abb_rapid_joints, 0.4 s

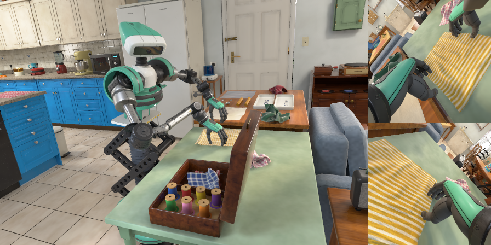R joints 47 34 -61 116 17 -83 59, 477 -46 15, 1 0 -100, 99 10 1, 48, tips 15 15 124, 21 78 125, 4 79 125, -12 79 122, -28 81 110. L joints 56 70 -65 135 43 -62 49, 427 165 66, -1 0 -100, -94 33 1, 48, tips 15 -15 124, 21 -79 125, 4 -79 125, -12 -79 121, -27 -81 109. Torso joints 219. Base. Camera 812 -1269 564, -37 87 -32, 93 36 -9
T_ROB_R: MoveAbsJ [46.6,33.6,-61.3,115.9,17.0,-82.9,59.4], vmax, fine, tool0;
T_ROB_R: g_MoveTo 48.1;
T_ROB_R: Set_thumb [15.0,15.1,123.7];
T_ROB_R: Set_index [21.4,77.9,125.5];
T_ROB_R: Set_middle [3.9,78.6,125.1];
T_ROB_R: Set_ring [-12.0,79.1,121.6];
T_ROB_R: Set_little [-27.8,81.0,109.5];
T_ROB_L: MoveAbsJ [56.5,70.5,-64.8,134.5,43.3,-62.3,49.0], vmax, fine, tool0;
T_ROB_L: g_MoveTo 48.2;
T_ROB_L: Set_thumb [14.7,-15.4,124.2];
T_ROB_L: Set_index [20.8,-78.6,125.4];
T_ROB_L: Set_middle [3.8,-78.5,125.1];
T_ROB_L: Set_ring [-12.5,-79.1,121.5];
T_ROB_L: Set_little [-27.4,-80.8,109.1];
Set_torso [218.5];
Set_base [0.0,0.0,0.0];

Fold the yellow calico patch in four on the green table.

T_ROB_R: MoveAbsJ [46.4,33.7,-61.4,115.8,16.8,-82.6,59.5], vmax, fine, tool0;
T_ROB_R: g_MoveTo 48.2;
T_ROB_R: Set_thumb [15.1,14.7,124.4];
T_ROB_R: Set_ring [-12.1,78.9,121.5];
T_ROB_R: Set_little [-27.8,80.8,109.6];
T_ROB_L: MoveAbsJ [58.4,61.4,-63.8,127.7,39.3,-71.6,56.7], vmax, fine, tool0;
T_ROB_L: g_MoveTo 48.8;
T_ROB_L: Set_thumb [14.8,-15.2,124.2];
T_ROB_L: Set_index [20.8,-79.5,125.3];
T_ROB_L: Set_middle [3.9,-78.6,125.1];
T_ROB_L: Set_ring [-12.4,-79.2,121.4];
T_ROB_L: Set_little [-27.4,-80.6,109.0];
Set_base [0.0,-0.1,0.0];
